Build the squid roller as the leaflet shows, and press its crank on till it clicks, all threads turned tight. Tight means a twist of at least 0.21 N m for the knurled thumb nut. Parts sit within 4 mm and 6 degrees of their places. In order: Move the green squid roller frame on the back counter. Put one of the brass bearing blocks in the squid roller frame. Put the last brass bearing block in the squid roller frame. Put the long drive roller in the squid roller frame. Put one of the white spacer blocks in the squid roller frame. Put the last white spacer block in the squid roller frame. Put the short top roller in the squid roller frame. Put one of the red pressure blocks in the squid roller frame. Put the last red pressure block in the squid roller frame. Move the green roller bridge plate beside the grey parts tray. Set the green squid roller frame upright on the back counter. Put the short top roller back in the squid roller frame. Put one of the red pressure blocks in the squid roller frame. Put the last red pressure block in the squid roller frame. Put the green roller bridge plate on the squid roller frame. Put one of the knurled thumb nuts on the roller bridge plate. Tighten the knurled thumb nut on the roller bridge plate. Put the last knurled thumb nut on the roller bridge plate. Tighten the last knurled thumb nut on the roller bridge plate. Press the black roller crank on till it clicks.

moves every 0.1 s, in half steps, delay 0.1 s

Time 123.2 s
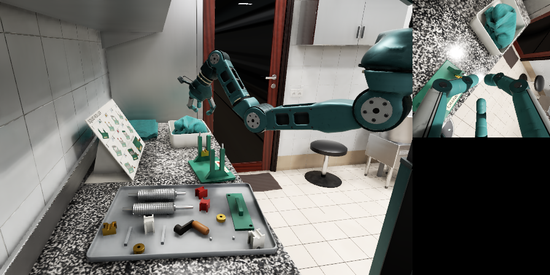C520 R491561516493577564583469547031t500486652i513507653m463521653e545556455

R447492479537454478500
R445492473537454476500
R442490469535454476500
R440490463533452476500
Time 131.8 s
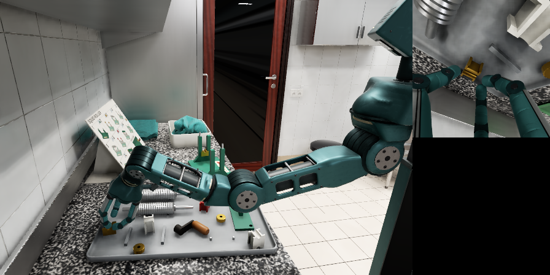C520 R432618398459591490522500403028t500454653i509505653m491505653e522587391

R490522501
R492518500
R492514500
R496508500
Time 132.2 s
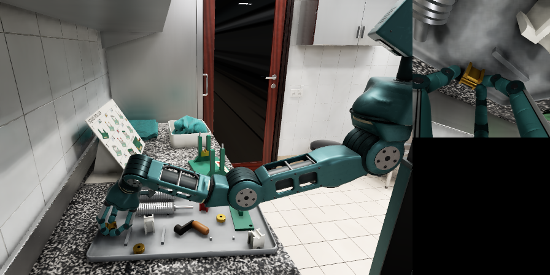C520 R429623398459591490522500403028t500454653i509505653m491505653e521586391

hold
hold
hold
Rt500515500
hold
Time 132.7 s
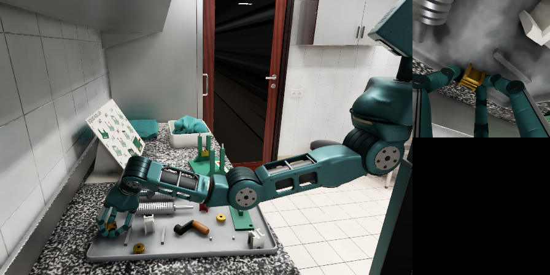C520 R429624399459591490522500403028t500454653i509505653m491505653e521585391

hold
Rt500510499
Rt500514497
Rt500517496m501499499
Rt500520494i499499499m502499498
